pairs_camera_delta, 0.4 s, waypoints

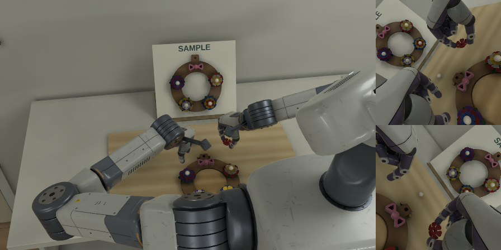R 127 51 1247, -3 70 72, -58 -60 56, 14, tips 15 25 124, 15 65 125, 7 44 71, -10 40 63, -21 39 57. L -9 91 1201, -3 71 71, -36 66 -67, 17, tips 15 -25 125, 16 -69 126, 6 -44 74, -10 -41 66, -22 -39 59. Base. Camera 1006, 3 -70 -71

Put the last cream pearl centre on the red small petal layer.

R: position x=-1 y=+77 z=-74 rotation rx=-0.2 ry=-1.7 rz=-2.2 grip=-4 thumb thumb_x=+0 thumb_y=+2 thumb_z=+0 index index_x=+0 index_y=-2 index_z=-1 middle middle_x=+0 middle_y=+0 middle_z=+0 ring ring_x=+0 ring_y=+0 ring_z=+0 little little_x=+0 little_y=+0 little_z=+0 | L: position x=-36 y=-60 z=+60 rotation rx=+0.3 ry=-0.1 rz=+0.0 thumb thumb_x=+0 thumb_y=+0 thumb_z=+0 index index_x=+0 index_y=-1 index_z=+0 middle middle_x=+0 middle_y=+0 middle_z=+0 ring ring_x=+0 ring_y=+0 ring_z=+0 little little_x=+0 little_y=+0 little_z=-1 | base forward=+0 left=+0 turn_left=+0.0
